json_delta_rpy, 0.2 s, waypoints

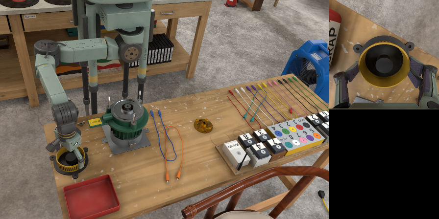R 614 -359 24, 0 0 -100, -89 -45 0, 106. Base. Camera 1357 -430 998, -62 38 -69, 41 90 13

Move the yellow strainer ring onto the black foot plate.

{"arm": {"position": {"x": 0.2, "y": -0.1, "z": -1.1}, "rotation": {"roll": 0.1, "pitch": 0.0, "yaw": 0.0}, "grip": 1.00}, "base": {"forward": 0.1, "left": 0.0, "turn_left": 0.0}}
